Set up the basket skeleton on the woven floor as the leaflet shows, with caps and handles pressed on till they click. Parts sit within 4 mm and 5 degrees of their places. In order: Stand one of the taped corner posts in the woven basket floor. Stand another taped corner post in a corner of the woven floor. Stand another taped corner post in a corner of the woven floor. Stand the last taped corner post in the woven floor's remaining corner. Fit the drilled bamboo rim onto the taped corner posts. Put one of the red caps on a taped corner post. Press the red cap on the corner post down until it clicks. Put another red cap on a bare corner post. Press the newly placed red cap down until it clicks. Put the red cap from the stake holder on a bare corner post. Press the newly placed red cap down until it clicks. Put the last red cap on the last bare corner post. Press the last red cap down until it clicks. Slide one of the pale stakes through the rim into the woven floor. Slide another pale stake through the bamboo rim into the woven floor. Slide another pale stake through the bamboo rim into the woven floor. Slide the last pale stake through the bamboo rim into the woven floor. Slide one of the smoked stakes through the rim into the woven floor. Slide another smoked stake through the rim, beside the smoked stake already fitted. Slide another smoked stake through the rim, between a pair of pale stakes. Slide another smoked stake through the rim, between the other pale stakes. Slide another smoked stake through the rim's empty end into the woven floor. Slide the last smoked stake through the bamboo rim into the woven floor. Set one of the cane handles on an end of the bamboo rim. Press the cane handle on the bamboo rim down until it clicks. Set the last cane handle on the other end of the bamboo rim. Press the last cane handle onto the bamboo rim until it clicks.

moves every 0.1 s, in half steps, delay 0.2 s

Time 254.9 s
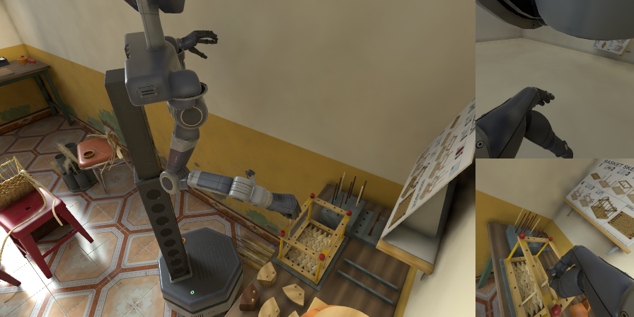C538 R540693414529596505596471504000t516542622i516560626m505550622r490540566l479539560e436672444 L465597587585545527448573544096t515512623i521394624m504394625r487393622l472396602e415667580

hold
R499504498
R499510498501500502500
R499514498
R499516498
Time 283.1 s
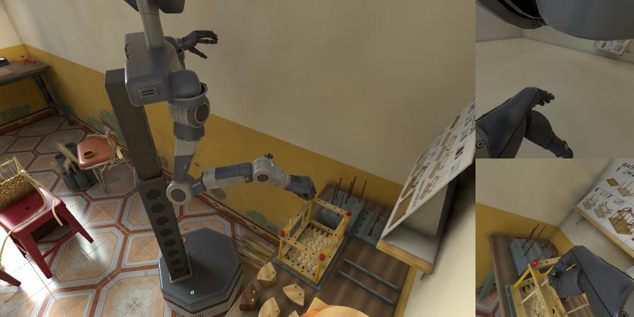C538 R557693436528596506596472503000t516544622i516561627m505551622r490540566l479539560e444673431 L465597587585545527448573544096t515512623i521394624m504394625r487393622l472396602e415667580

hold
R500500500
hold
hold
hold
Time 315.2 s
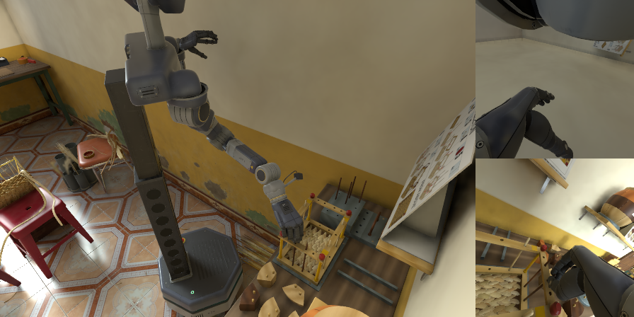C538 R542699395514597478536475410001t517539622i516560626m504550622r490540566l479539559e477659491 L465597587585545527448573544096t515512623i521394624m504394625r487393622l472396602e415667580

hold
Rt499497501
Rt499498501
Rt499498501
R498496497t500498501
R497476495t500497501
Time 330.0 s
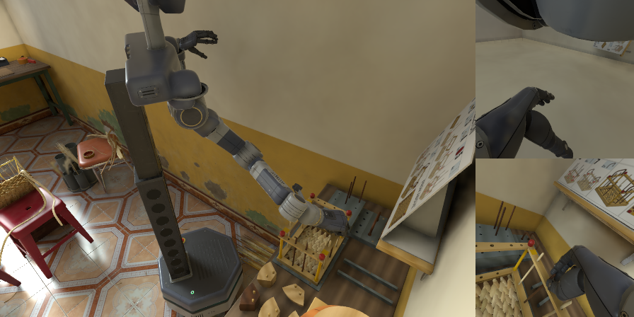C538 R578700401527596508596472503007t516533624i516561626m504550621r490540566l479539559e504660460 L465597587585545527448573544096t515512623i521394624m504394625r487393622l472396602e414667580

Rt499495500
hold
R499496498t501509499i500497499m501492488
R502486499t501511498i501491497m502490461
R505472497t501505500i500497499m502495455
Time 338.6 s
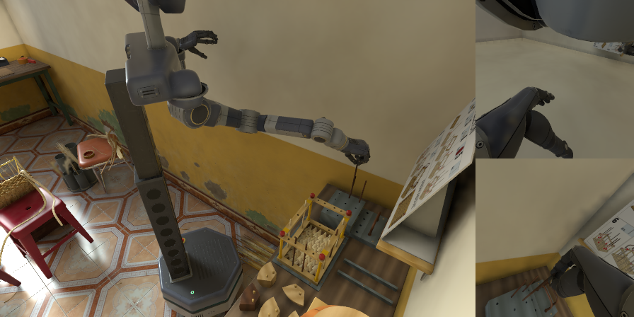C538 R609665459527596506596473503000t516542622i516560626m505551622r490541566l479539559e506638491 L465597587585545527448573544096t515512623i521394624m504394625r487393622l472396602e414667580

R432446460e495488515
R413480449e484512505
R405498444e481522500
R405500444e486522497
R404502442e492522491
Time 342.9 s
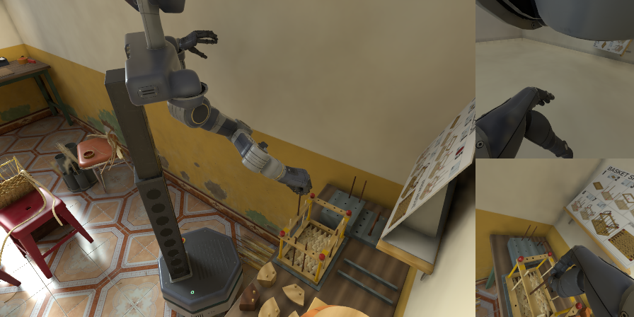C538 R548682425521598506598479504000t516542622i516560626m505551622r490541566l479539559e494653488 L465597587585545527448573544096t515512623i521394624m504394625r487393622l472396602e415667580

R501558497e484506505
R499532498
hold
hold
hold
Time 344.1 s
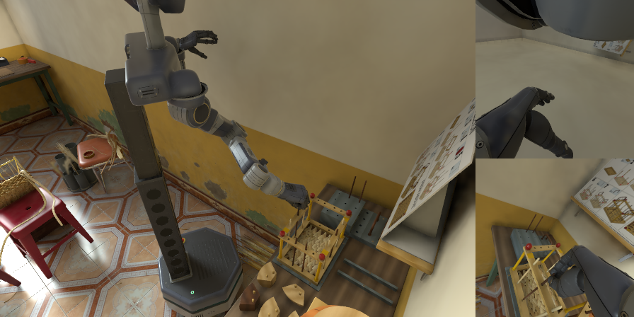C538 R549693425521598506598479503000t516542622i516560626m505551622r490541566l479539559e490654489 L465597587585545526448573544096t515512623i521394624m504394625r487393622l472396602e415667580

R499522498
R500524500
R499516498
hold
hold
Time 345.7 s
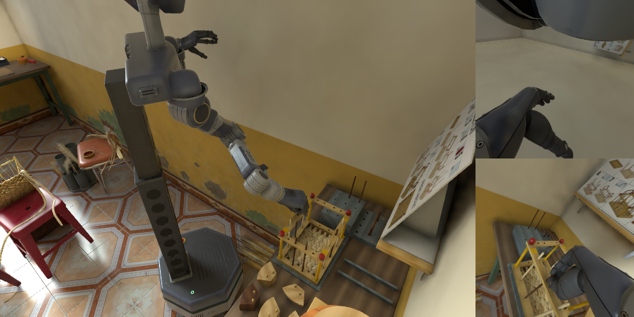C538 R549699425520598506598480503001t517539622i516559626m505550622r490541566l479539559e489655489 L465597587585545527448573544096t515512623i521394624m504394625r487393622l472396602e415667580

Rt499498501
Rt499498501
Rt499498501
Rt499497501
hold
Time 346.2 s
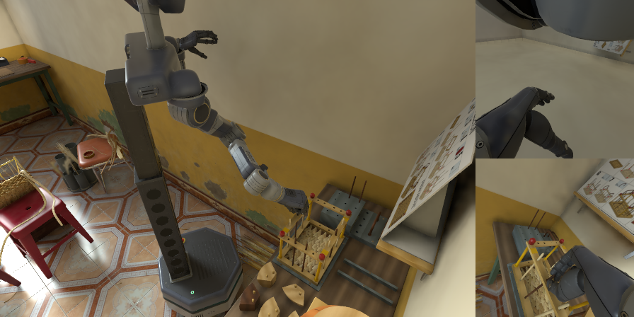C538 R549699425520598506598480503006t515534623i516559626m505550622r490541566l479539559e489655489 L465597587585545527448573544096t515512623i521394624m504394625r487393622l472396602e415667580

R499496498t500497501
R503476498
R512458500
R539462520t500499500e516480514
R567476543e516470525
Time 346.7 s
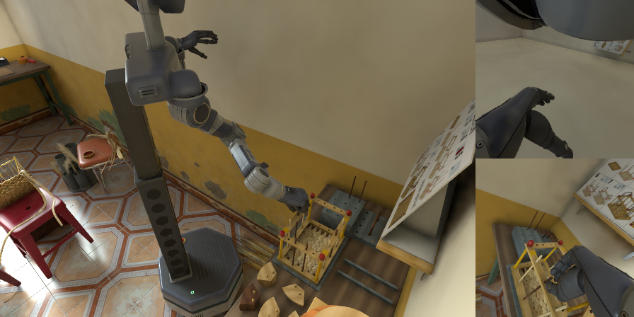C538 R551693425520598506598480503009t515530625i516559626m505550622r490541566l479539559e490655488 L465597587585545527448573544096t515512623i521394624m504394625r487393622l472396602e415667580

R584488554499500498500e513468527
R588494556e511470524
R589496558501500497500e515470519
R588498556e519470514
R588498556e521470510
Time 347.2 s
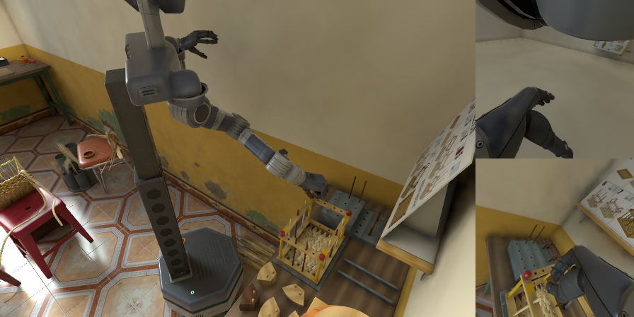C538 R573691439521598506598479504010t515530624i516559626m505550622r490541566l479539559e495646495 L465597587585545526448573544096t515512623i521394624m504394625r487393622l472396602e414667580

R588498556500500496500e524468508
R589498555
R589498555
R589500558e535468492
R585500555e539466490
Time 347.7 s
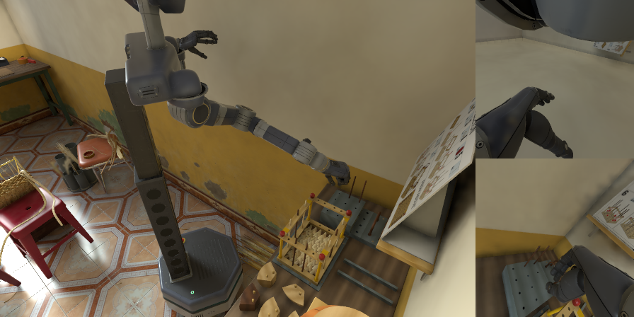C538 R600691456522597506597478504010t515530624i516559626m505550622r490541566l479539559e502638496 L465597587585545526448573544096t515512623i521394624m504394625r487393622l472396602e414667580

R575498547500500496500e535472485
R560498538
R532498520
R508500505
hold
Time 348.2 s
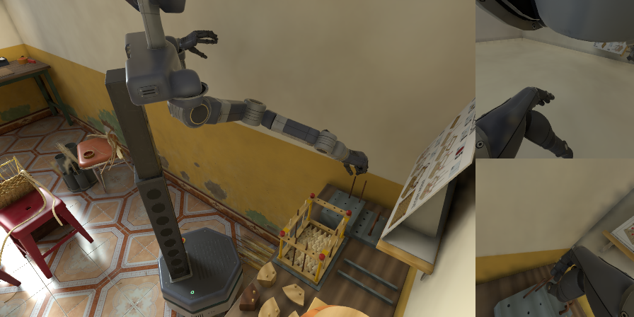C538 R616690467523597506597476504010t515530624i516559626m505550622r490541566l479539559e511631492 L465597587585545526448573544096t515512623i521394624m504394625r487393622l472396602e415666580

hold
hold
hold
hold
R501514497
R502528496
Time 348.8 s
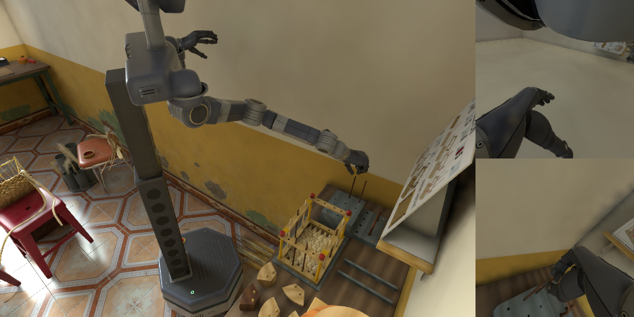C538 R616690467524597506597476504010t515530624i516559626m505550622r490541566l479539559e511631492 L465597587585545527448573544096t515512623i521394624m504394625r487393622l472396602e415666580

R501530497
R499526498
R497522499
R496518498
R494512499
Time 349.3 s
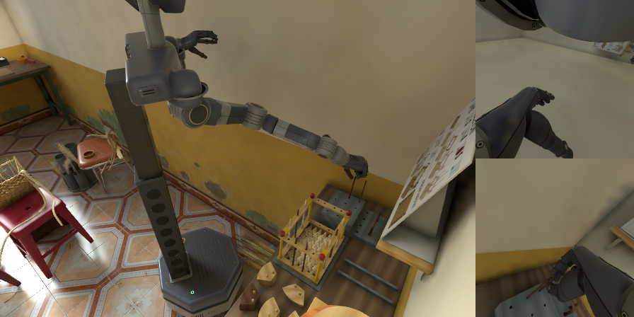C538 R617698467524597506597476504010t515530624i516559626m505550622r490541566l479539559e511635489 L465597587585545526448573544096t515512623i521394624m504394625r487393622l472396602e415666580

R491504501
hold
hold
hold
Rt499501501
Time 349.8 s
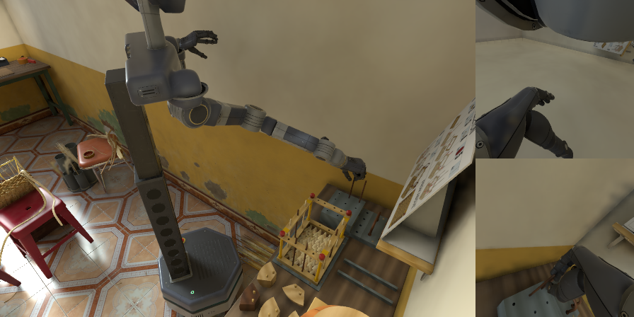C538 R616700467524597506597476504010t515530624i516559626m505550622r490541566l479539559e510636489 L465597587585545527448573544096t515512623i521394624m504394625r487393622l472396602e415666580

Rt500508498
hold
Rt501509498
Rt501506498
Rt501505499
Rt501506498
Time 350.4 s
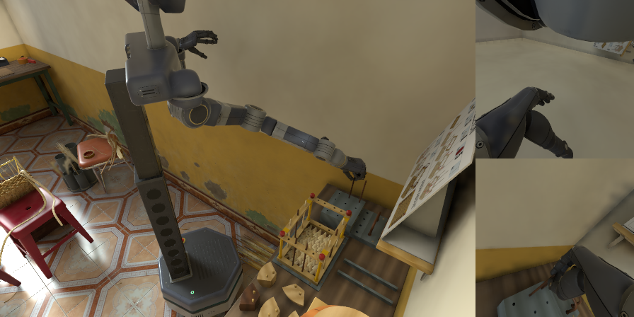C538 R616700467524597506597476504000t515539623i516559626m505550622r490541566l479539559e510636489 L465597587585545526448573544096t515512623i521394624m504394625r487393622l472396602e415666580

hold
hold
R499472498t500502500i500499500
R499446498e505470518
R497434499e507462522
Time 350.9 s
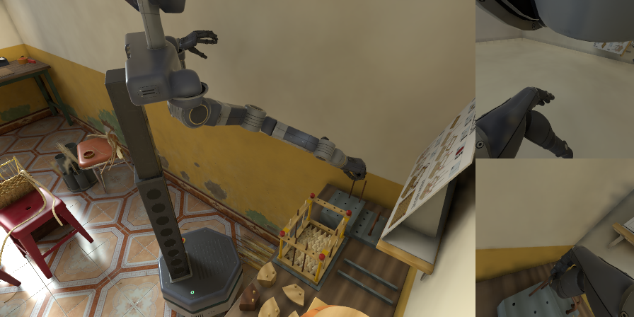C538 R616697467524597506597476504000t516542622i516560626m505551622r490541566l479539559e510635490 L465597587585545527448573544096t515512623i521394624m504394625r487393622l472396602e415666580

R496430498
R499420498
R499410498
R498400497e506448517
R496394493e510440515
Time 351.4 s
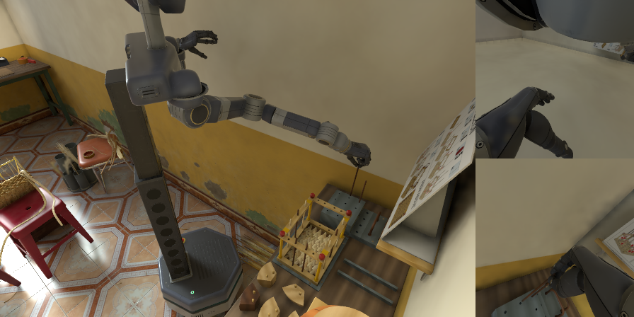C538 R616676467524597506597476504000t516542622i516560626m505551622r490541566l479539559e511625496 L465597587585545527448573544096t515512623i521394624m504394625r487393622l472396602e414667580

R482402478501496502500e510448508
R464418459501490502500e512460500
R448448436502482499500e517478489
R434480419502478499500e524498475
R429496410500476500500e533502462
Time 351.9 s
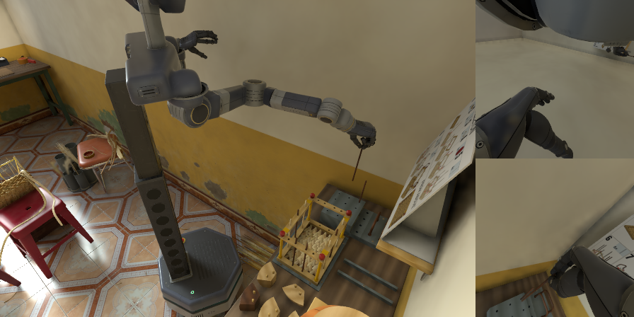C538 R609653459523597508596476511000t516542622i516560626m505551622r490541566l479539559e513613498 L465597587585545526448573544096t515512623i521394624m504394625r487393622l472396602e414667580

R429502410500476500500e538502455
R428504413501476502500e541504445
R431506418501476502500e541508438
R449522438500482500500e531514447
R468536461500490500500
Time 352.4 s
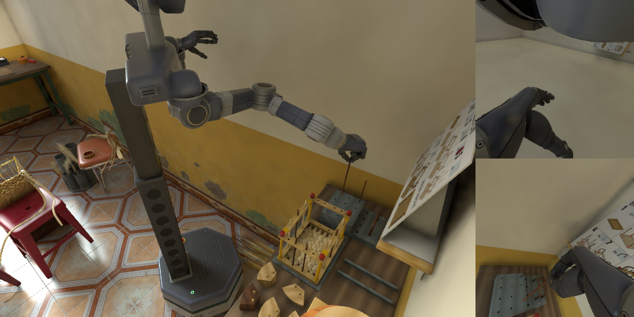C538 R588653435521597513591476533000t516542622i516560626m505551622r490541566l479539559e522614486 L465597587585545526448573544096t515512623i521394624m504394625r487393622l472396602e415666580

R484526482
R494510494501498502500
hold
hold
R499498498
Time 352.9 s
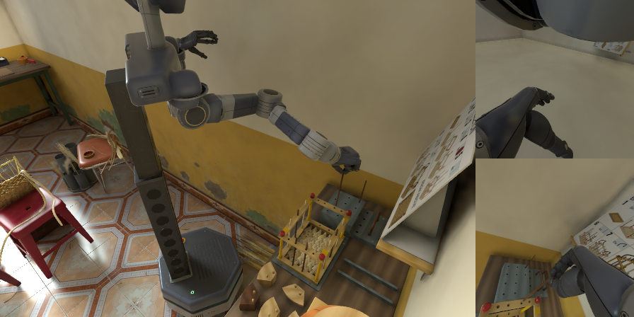C538 R585658432520597514590476536000t516542622i516560626m505551622r490541566l479539559e524617481 L465597587585545527448573544096t515512623i521394624m504394625r487393622l472396602e414667580

hold
hold
hold
R497502495
R496504490
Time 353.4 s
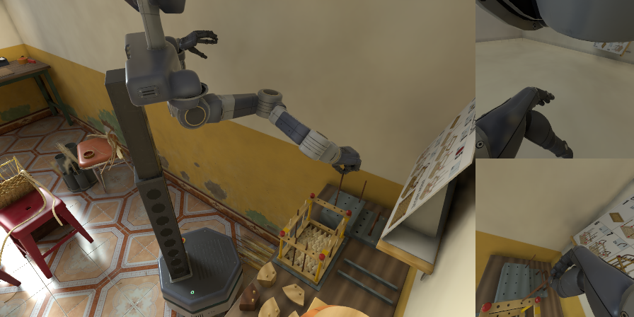C538 R585658432520597514590476536000t516542622i516560626m505551622r490541566l479539559e524617481 L465597587585545527448573544096t515512623i521394624m504394625r487393622l472396602e414667580

hold
hold
hold
hold
hold
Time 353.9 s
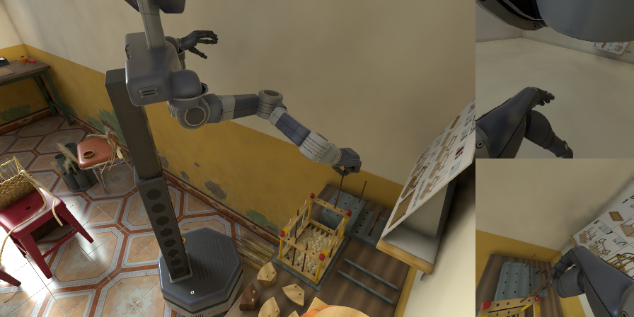C538 R585659431520597514590476536000t516542622i516560626m505551622r490541566l479539559e525617480 L465597587585545527448573544096t515512623i521394624m504394625r487393622l472396602e414667580

hold
hold
R496506498
R496514498
R497518499
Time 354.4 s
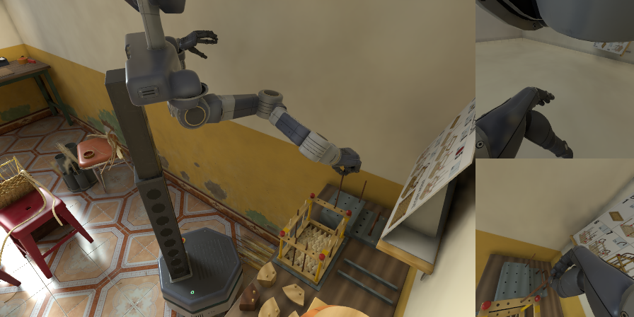C538 R585659431520597514590476536000t516542622i516560626m505551622r490541566l479539559e525618480 L465597587585545527448573544096t515512623i521394624m504394625r487393622l472396602e414667580

R498524501
R498546501499500498500e493522500
R498572501e492528498
R501592502e488540496
R500602500498500501500e486546492
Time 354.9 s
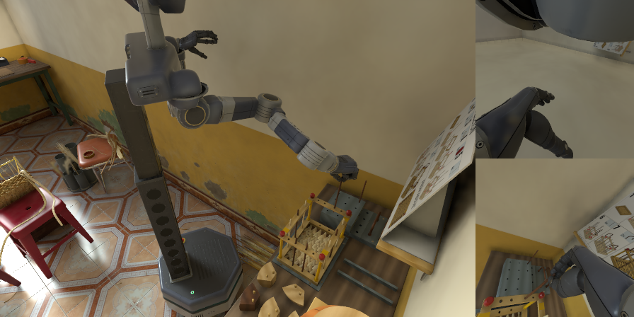C538 R585673431520597514590476536000t516542622i516560626m505551622r490541566l479539559e523623480 L465597587585545526448573544096t515512623i521394624m504394625r487393622l472396602e414667580

R497594499e486542490
R498574501e489532490
R498540501499500498500
R497510499
R497500499
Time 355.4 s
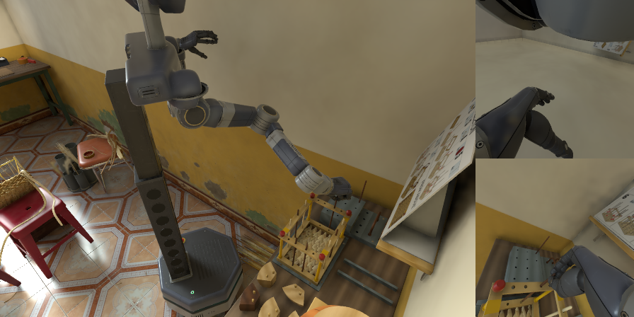C538 R585693431520597513590477537000t516542622i516560626m505551622r490541566l479539559e520633478 L465597587585545527448573544096t515512623i521394624m504394625r487393622l472396602e415666580

hold
hold
R499498498
hold
hold
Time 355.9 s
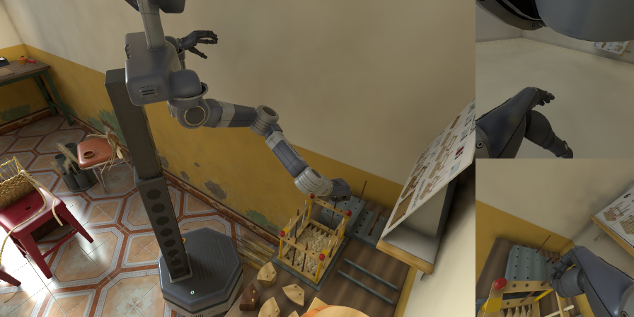C538 R585693431520597513590477537000t516542622i516560626m505551622r490541566l479539559e520633478 L465597587585545527448573544096t515512623i521394624m504394625r487393622l472396602e415666580

R497504499
R497510499
R499514498
R499516498
R499520498
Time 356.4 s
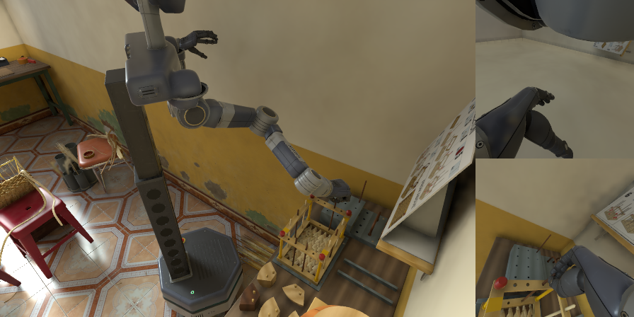C538 R585695431520597513590477537000t516542622i516560626m505551622r490541566l479539559e520634477 L465597587585545527448573544096t515512623i521394624m504394625r487393622l472396602e415666580

R499524498
R497516499
hold
hold
hold
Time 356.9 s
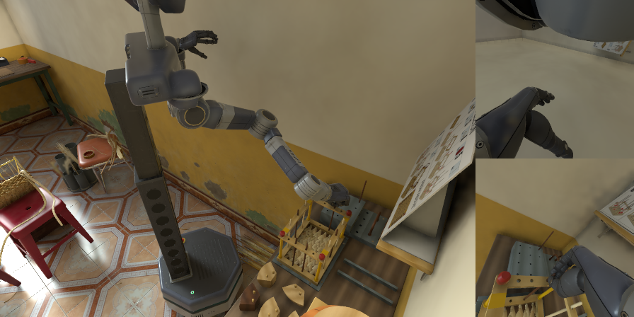C538 R585699432520597513590477537000t516542622i516560626m505551622r490541566l479539559e519636476 L465597587585545527448573544096t515512623i521394624m504394625r487393622l472396602e415666580

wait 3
Rt501498499i500501500
Ri500501500
Ri500499500
Rt500496500i499500500
Rt499495501i499500500
Ri500501500
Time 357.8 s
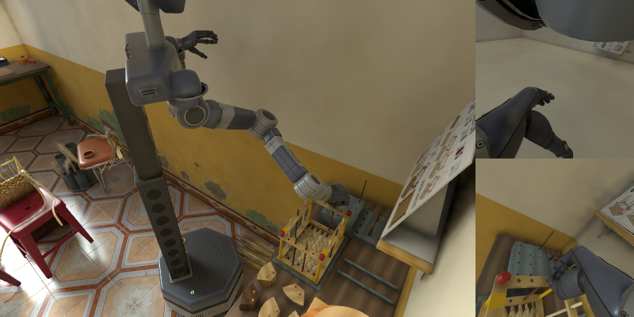C538 R585699432520597513590477537000t517540621i516560626m505551622r490541566l479539559e519636476 L465597587585545527448573544096t515512623i521394624m504394625r487393622l472396602e415666580

Rt499497501
Rt499498501
Rt499498501
Rt499498501
Rt500497501
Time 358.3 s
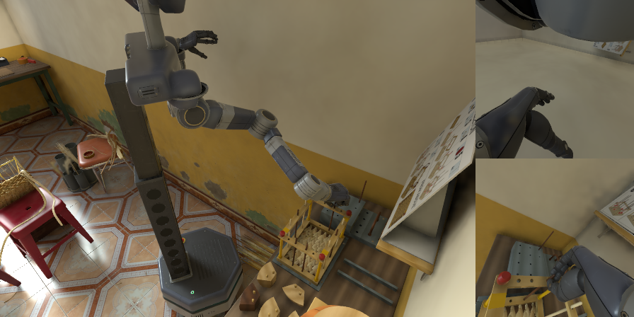C538 R585699432520597513590477537007t515534623i517560626m505550622r490541566l479539559e519636476 L465597587585545527448573544096t515512623i521394624m504394625r487393622l472396602e415666580

Rt500497501
R499496498t500503501i499498500m501492487
R502486499t500504499i500493498m501490460
R503474498t500503500i499498499m502495455e509482504
R503464498t500501500m500501471
R501460497
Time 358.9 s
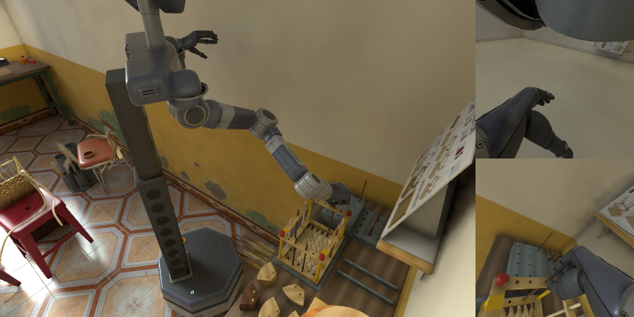C538 R586695431520597513590476537000t515535624i516556625m506541580r490541566l479539559e520634477 L465597587585545527448573544096t515512623i521394624m504394625r487393622l472396602e414667580

R497474499m500500498
hold
hold
Rm500501499
hold
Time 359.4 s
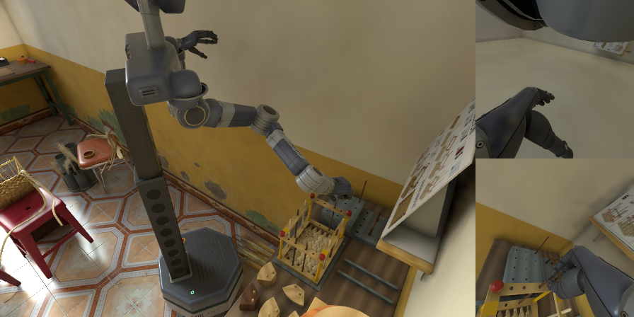C538 R586691431520597513590477537000t515535624i516557625m506543576r490541566l479539559e521632478 L465597587585545527448573544096t515512623i521394624m504394625r487393622l472396602e414667580

R499498498t500495500m500496501
Rm500500505
Rm500501506
Rm499502507
hold
Rm500499504
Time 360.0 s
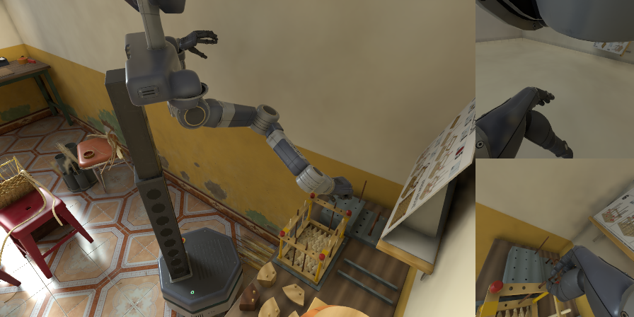C538 R586691431520597513590477537005t515531624i516558625m506543580r490541566l479539559e521632478 L465597587585545527448573544096t515512623i521394624m504394625r487393622l472396602e414667580

Rm500499504
Rm500499504
Rm500499504
Rm500499504
Rm500500504
Rm500500504
Rm500500504
R502500503500502500500m500500504
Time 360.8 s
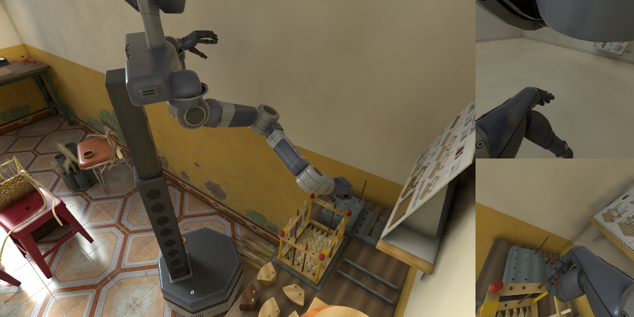C538 R586691431520597513590477537004t515530624i516558625m506541593r490541566l479539559e521632478 L465597587585545527448573544096t515512623i521394624m504394625r487393622l472396602e414667580

R523500518500506500500m500500504
R547498537500512500500m500500504e495484522
R564496549500518500500m500500504e495476529
R573496555500520500500m500500504e494478528
R577498558500520500500m500501504e495480522
R577496558499522498500m500501504e500482514
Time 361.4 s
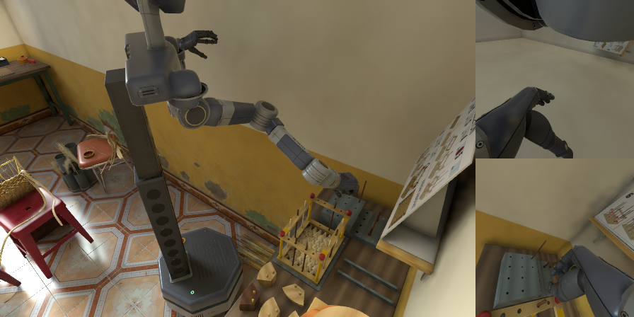C538 R600691441521597510594477525004t515530624i516558625m506541600r490541566l479539559e519628483 L465597587585545527448573544096t515512623i521394624m504394625r487393622l472396602e414667580

R576496556499522498500m499501504e503482508
R576496556499520498500m499501504e507480500
R566498548499518498500m500501504e512484493
R550496537501516497500m500501504e511490491
R526496519m500501504
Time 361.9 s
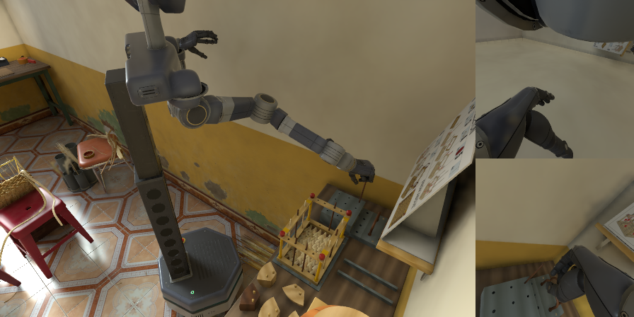C538 R620691456522597507597477509004t515530624i516558625m505542605r490541566l479539559e521623484 L465597587585545527448573544096t515512623i521394624m504394625r487393622l472396602e414667580

R508498505m500501504
R499498498m500502504
R496498498500500500500m500502504
Rm500502504
Rm500502504
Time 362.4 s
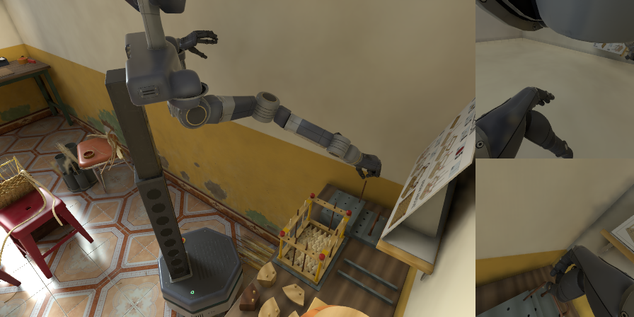C538 R625690460524597505597476504005t515530624i517557625m505543611r490541566l479539559e521622484 L465597587585545527448573544096t515512623i521394624m504394625r487393622l472396602e414667580

R499500498m500503504
Rm500503504
Rm500503504
Rm500503504
Rm500503504
Rm499503504
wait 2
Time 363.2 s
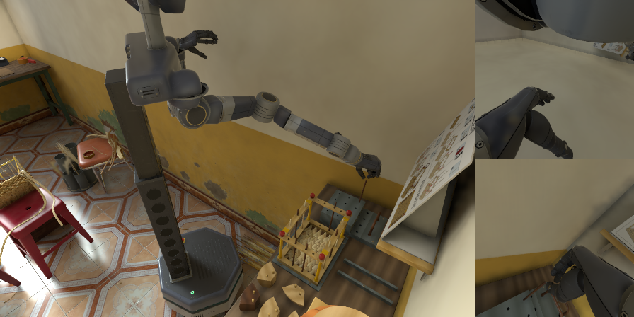C538 R625691460523597505597476504008t515530624i516558625m505548620r490541566l479539559e522622483 L465597587585545527448573544096t515512623i521394624m504394625r487393622l472396602e414667580

R499516498m500501500
R502534499
R502538499
R499532498
R493520500
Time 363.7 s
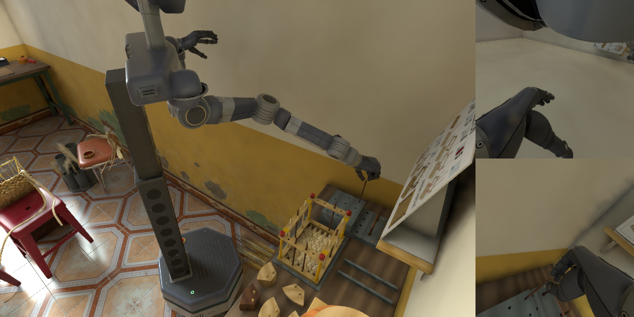C538 R626696460523597505597477504009t515530624i516558625m504550622r490541566l479539559e522625481 L465597587585545526448573544096t515512623i521394624m504394625r487393622l472396602e414667580

R490508499
R492502503
R496500500
hold
hold
